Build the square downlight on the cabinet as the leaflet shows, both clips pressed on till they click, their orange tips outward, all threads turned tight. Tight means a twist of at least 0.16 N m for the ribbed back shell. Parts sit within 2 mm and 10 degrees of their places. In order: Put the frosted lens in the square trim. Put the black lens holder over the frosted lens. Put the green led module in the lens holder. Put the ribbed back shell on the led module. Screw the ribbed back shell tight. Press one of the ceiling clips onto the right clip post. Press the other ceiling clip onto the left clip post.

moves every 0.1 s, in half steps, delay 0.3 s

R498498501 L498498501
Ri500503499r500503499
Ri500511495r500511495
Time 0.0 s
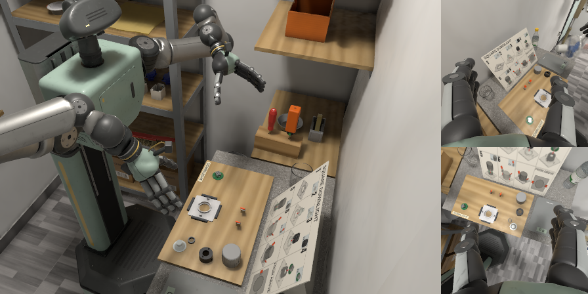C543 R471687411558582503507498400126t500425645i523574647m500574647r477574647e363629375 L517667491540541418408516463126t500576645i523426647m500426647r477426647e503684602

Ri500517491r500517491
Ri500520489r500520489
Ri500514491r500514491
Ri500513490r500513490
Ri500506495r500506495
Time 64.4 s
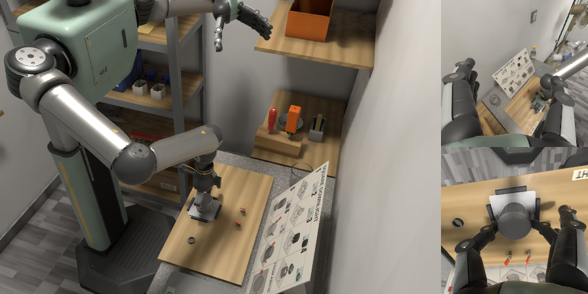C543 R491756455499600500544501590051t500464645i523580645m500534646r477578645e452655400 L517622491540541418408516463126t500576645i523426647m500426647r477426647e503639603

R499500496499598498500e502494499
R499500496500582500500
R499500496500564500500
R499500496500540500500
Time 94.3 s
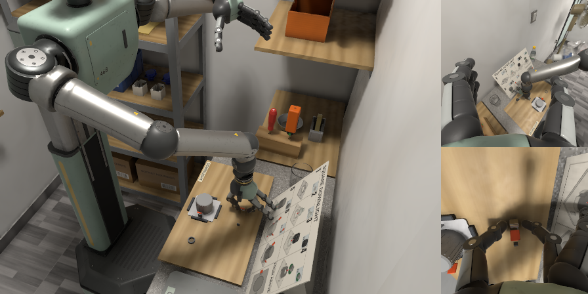C543 R525763452506600498595494470023t500479645i523602629m500519647r477602629e462657423 L517622491540541418408516463126t500576645i523426647m500426647r477426647e503638603

Rt500504500m500494500
Rt500504500m500497499
Rt500508497i500498502m500486494r500498502
Rt500517492i500496503m500474485r500494505
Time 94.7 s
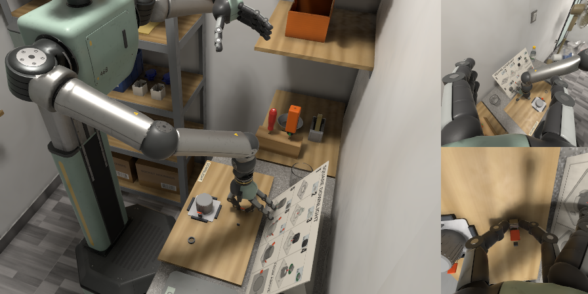C543 R525763452506600498595494470014t500482645i523602629m500514647r477602629e462657423 L517622491540541418408516463126t500576645i523426647m500426647r477426647e503638603

Rt500524487i500494505m500464477
Rt500523488i500494505m500465478r500494505
Ri500494505r500494505
Ri500494505r500494505
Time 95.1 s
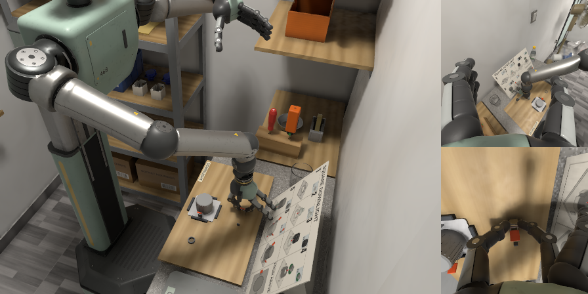C543 R525763452506600498595494470010t500484644i523600631m500512646r477599632e462657423 L517622491540541418408516463126t500576645i523426647m500426647r477426647e503638603

Ri500493504r500493505
Ri500493504
R496488499i500493504
R496474499i500493504r500497502
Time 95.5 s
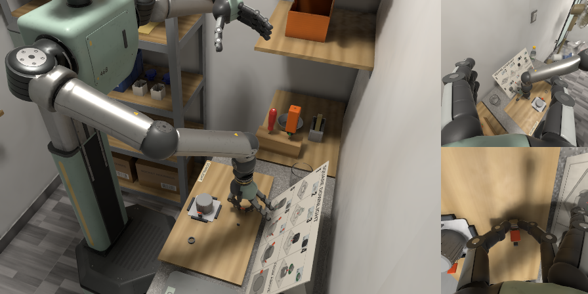C543 R525763452506600498595494470009t500485644i523593636m500512646r477593637e462657423 L517622491540541418408516463126t500576645i523426647m500426647r477426647e503638603

R492460501500488500500
R484454503498462501500i500494503r500497502
R477460508499440503500i500494503r500499501e504462482
R471472508497428503500e506464487
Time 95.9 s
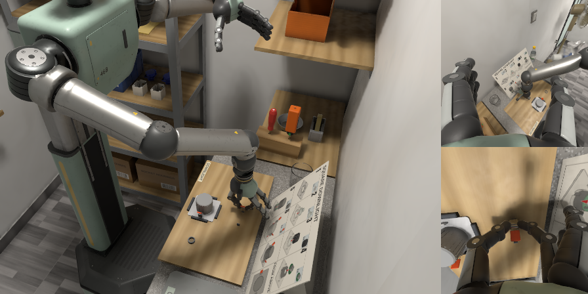C543 R525759452506600498596494471009t500485644i523585641m500512646r477588640e462656421 L517622491540541418408516463126t500576645i523426647m500426647r477426647e503638603

R470484510497422503500e506472494
R470490510498418505500i500498501m500465479r500502499e506474498
R470490510499420504500e506474498
R470490510499418504500
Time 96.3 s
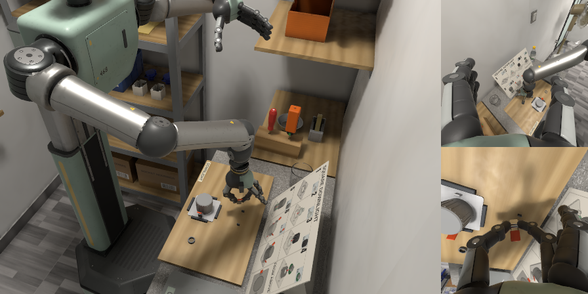C543 R520752454505600499598495517009t500485644i523579644m500512646r477587641e463648416 L517622491540541418408516464126t500576645i523426647m500426647r477426647e503638603

R470490510499418503500
R468490511501416502500
R468490511501416504500
R470492510501418504500e510468509
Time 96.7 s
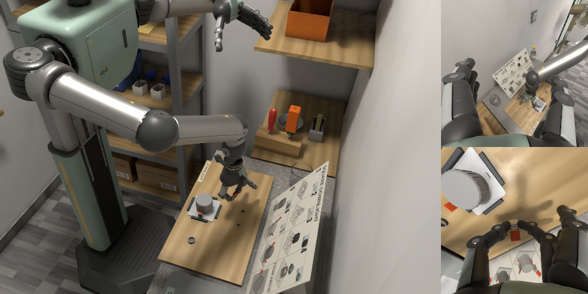C543 R514751456502600499571499571009t500485644i523578645m500512646r477588641e464642414 L517622491540541418408516464126t500576645i523426647m500426647r477426647e503638603

R470490510501418502500
R468490511501416502500
R468490511503418503500
R470490510503418503500
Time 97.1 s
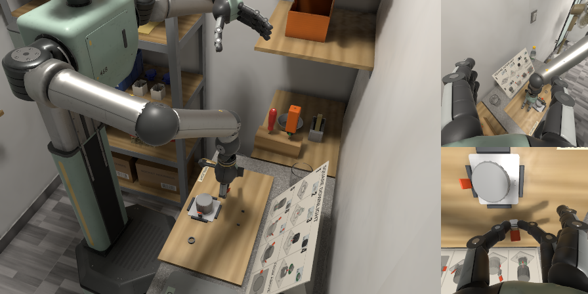C543 R508749459500600500515500599009t500485644i523578645m500512646r477588641e464636414 L517622491540541418408516464126t500576645i523426647m500426647r477426647e503638603

R469492508503416503500
R470492510504416501500e508468512
R472492512504422501500e507468514
R472494510505424502500e503484509
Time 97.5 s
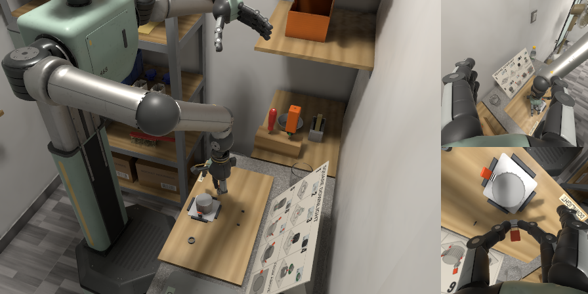C543 R502747461497600501454498589009t500485644i523578645m500512646r477588641e465630415 L517622491540541418408516463126t500576645i523426647m500426647r477426647e503638603

R474502509504434501500e500502500
R480514505504448501500e500516500
R486522503503466501500e503528501
R494522500500484500500e501530502
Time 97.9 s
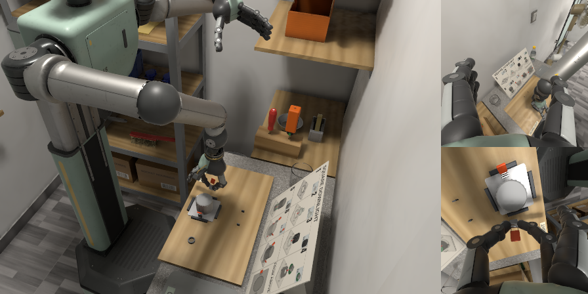C543 R496746464495600502412495548009t500485644i523578645m500512646r477588641e466624417 L517622491540541418408516463126t500576645i523426647m500426647r477426647e503638603

R496518501e497528499
Re497514499
R497502499
hold
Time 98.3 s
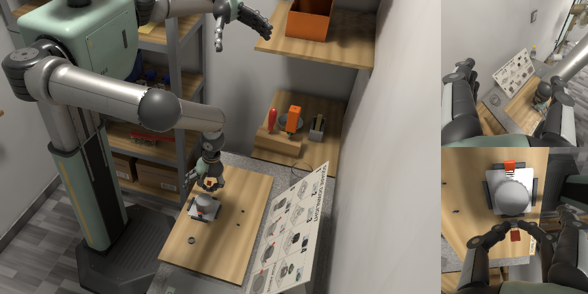C543 R494751464494600502404494528009t500485644i523578645m500512646r477588641e466628417 L517622491540541418408516463126t500576645i523426647m500426647r477426647e503639603

hold
hold
R494512496
R493524492502502499500
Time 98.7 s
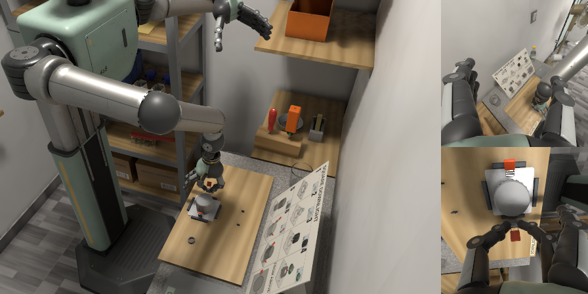C543 R494752464494600502404494528009t500485644i523578645m500512646r477588641e466630417 L517622491540541418408516464126t500576645i523426647m500426647r477426647e503638603

R494528494
R497522497
R497514499
hold
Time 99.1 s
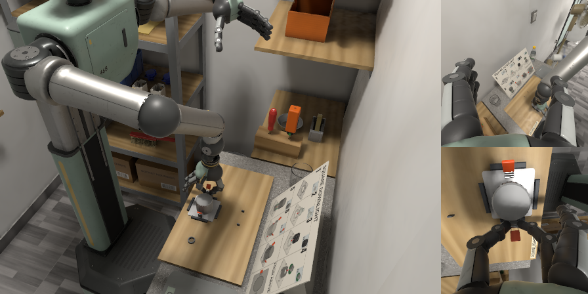C543 R493755464494600502404494529009t500485644i523578645m500512646r477588641e466632416 L517622491540541418408516463126t500576645i523426647m500426647r477426647e503638603

hold
hold
hold
R498500501
R500504500
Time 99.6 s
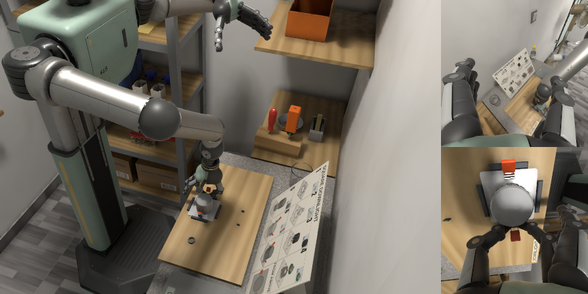C543 R493758463494600502404494529009t500485644i523578645m500512646r477588641e466635417 L517622491540541418408516463126t500576645i523426647m500426647r477426647e503638603

R498508501
R497510499
R497510499e497520499
R497508499e497524497
R497504499e497516497
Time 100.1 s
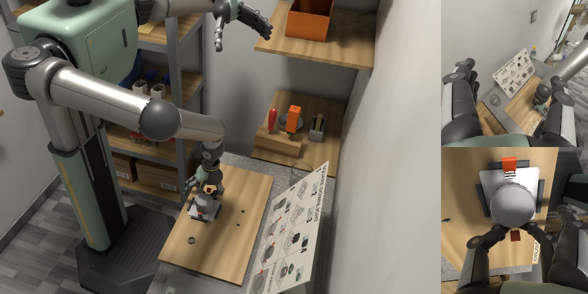C543 R494759464494600502404494529009t500485644i523578645m500512646r477588641e466636417 L517622491540541418408516463126t500576645i523426647m500426647r477426647e503638603

hold
hold
hold
hold
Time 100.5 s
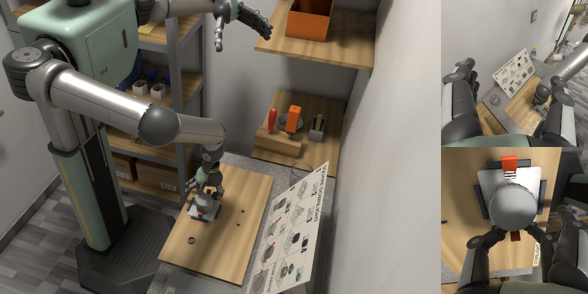C543 R494761464494600502404494529009t500485644i523578645m500512646r477588641e465639416 L517622491540541418408516463126t500576645i523426647m500426647r477426647e503638603

R497504499
R497510499
R497512499
R497512499
R496516499
R496520499
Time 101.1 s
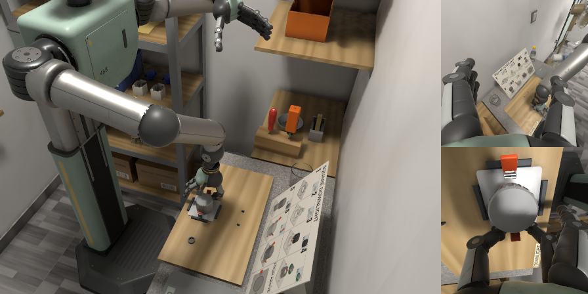C543 R494762464494600502404494529009t500485644i523578645m500512646r477588641e465640416 L517622491540541418408516463126t500576645i523426647m500426647r477426647e503638603

hold
hold
R495504498
R495496498
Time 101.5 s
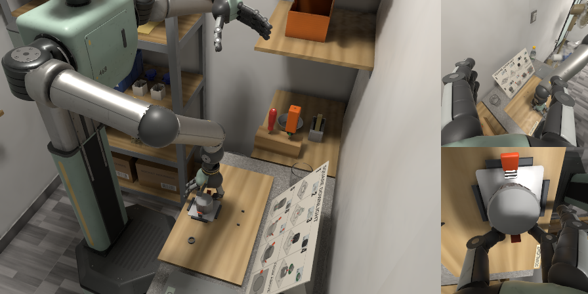C543 R494763464495600502404494529009t500486643i523578645m500512646r477588641e465641417 L517622491540541418408516464126t500576645i523426647m500426647r477426647e503638603

R496490499
R496486499
R496488499
R497492499
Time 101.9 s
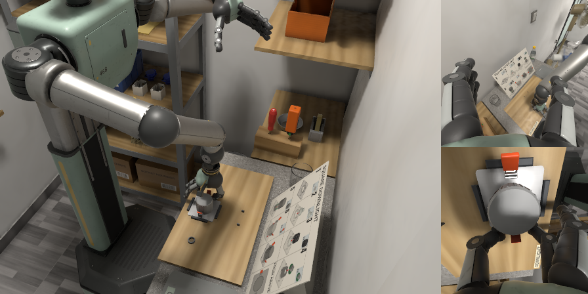C543 R494763464494600502404494529009t500486643i523578645m500512646r477588641e465641417 L517622491540541418408516463126t500576645i523426647m500426647r477426647e503639603

hold
hold
hold
R498502501
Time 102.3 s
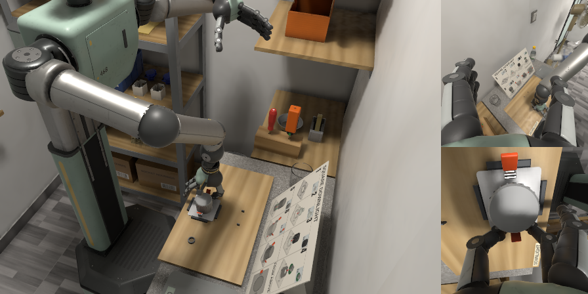C543 R494761463494600502404494529009t500485643i523578645m500512646r477588641e465640416 L517622491540541418408516463126t500576645i523426647m500426647r477426647e503638603

R498506501
R497508499
R497506499
hold
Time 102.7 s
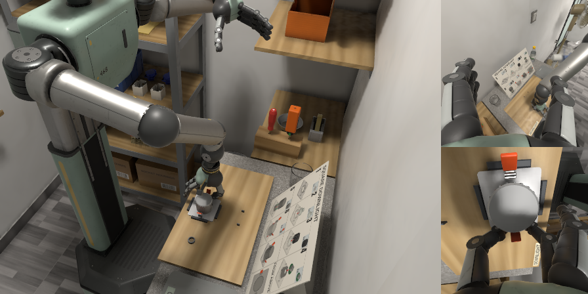C543 R494762464494600502404494529009t500485643i523578645m500512646r477588641e465640416 L517622491540541418408516463126t500576645i523426647m500426647r477426647e503638603

hold
Rt500517492m500472485
Rt500506498m500490496r500501500
Rt500499500m500500501
Rm500501500
Rt500499500
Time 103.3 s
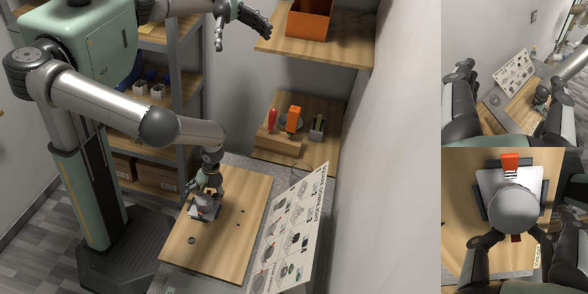C543 R494763464494600502404494529009t500485643i523578645m500512646r477588641e465641417 L517622491540541418408516463126t500576645i523426647m500426647r477426647e503638603

Rm500500499r500499501
Rt500497500m500502500r500500501
Rt500496500m500503500r500499501
Rm500503499
Ri500507497m500504500r500504497
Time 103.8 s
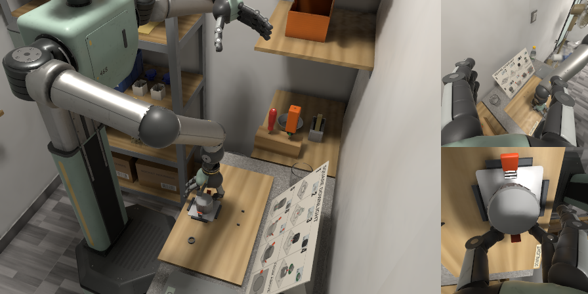C543 R494763464494600502404494529014t500483644i523578645m500515647r477588640e465641417 L517622491540541418408516463126t500576645i523426647m500426647r477426647e503638603

Ri500516491r500506496
Rt500499501i500517491r500511491
Ri500515490
Ri500511492r500506495
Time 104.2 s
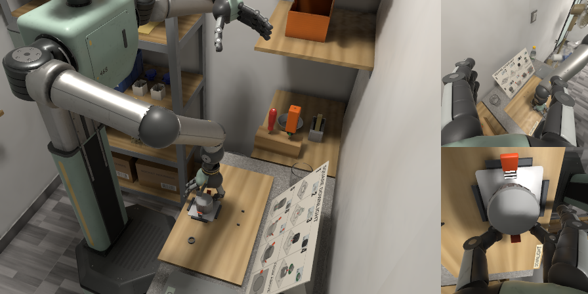C543 R494763464494600502404494529020t500480644i523579645m500518646r477588641e465641417 L517622491540541418408516463126t500576645i523426647m500426647r477426647e503638603

Ri500507494r500505496
R497496499t500498500i500505496m500502500r500505496
R497484499t500493500m500506500
R497468499t500492500i500503497m500507500
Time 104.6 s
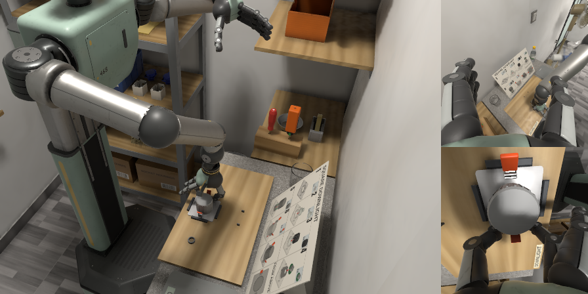C543 R494763464494600502404494529023t500479645i523597634m500520647r477594637e465641417 L517622491540541418408516463126t500576645i523426647m500426647r477426647e503638603

R497448499t500494500i500502498r500504497
R496434499499500498500r500504497
R487424498499500496500i500503498
R473424496501500491500r500504496e488442466
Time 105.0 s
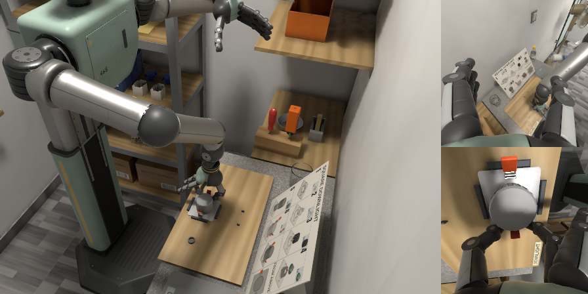C543 R494760464494600502404494529031t500475645i523601630m500524647r477596635e465639415 L517622491540541418408516463126t500576645i523426647m500426647r477426647e503638603

R458426493502500482500i500502498
R442430492502500476500r500504496
R434438491501500472500
R431442490500500470500r500504496
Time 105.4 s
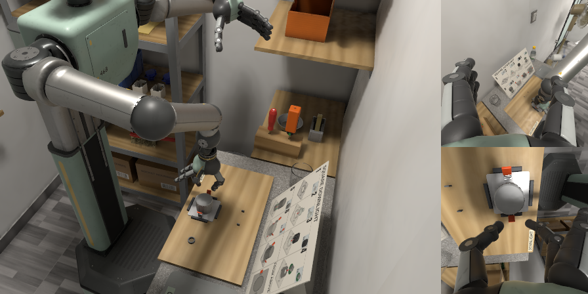C543 R491744463498600502404498529037t500472645i523602630m500527647r477599632e463628409 L517622491540541418408516464126t500576645i523426647m500426647r477426647e503638603

R439450494502500474500
R449462494504500480500
R465474495502500487500
R478484497499500492500
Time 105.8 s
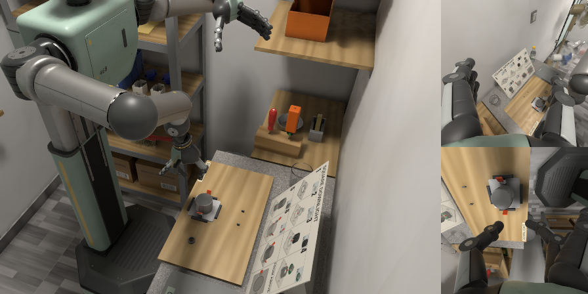C543 R479730461519598503406517529037t500471645i523603629m500527647r477599633e456618398 L517622491540541418408516464126t500576645i523426647m500426647r477426647e503638603

R487492498r500504496
hold
hold
hold
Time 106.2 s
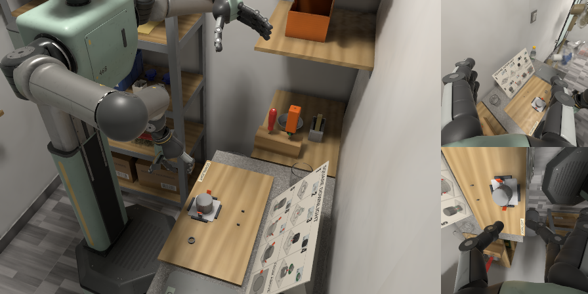C543 R471724461530595505408528529037t500471645i523603629m500527647r477598633e453615394 L517622491540541418408516464126t500576645i523426647m500426647r477426647e503638603

Rr500504496
hold
hold
hold
Rr500504496
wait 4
Rr500504496
hold
hold
hold
Rr500504497
hold
hold
Rr500504496
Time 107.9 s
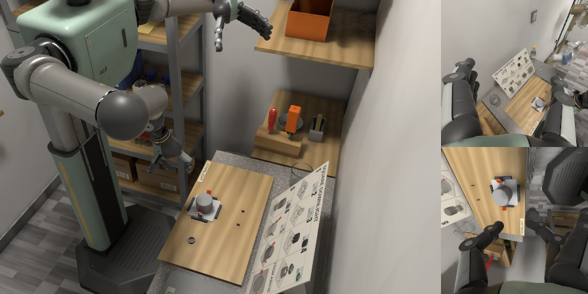C543 R471724461530595504408528529037t500471645i523603629m500527647r477597634e453615395 L517622491540541418408516463126t500576645i523426647m500426647r477426647e503638603

Rr500504497
done
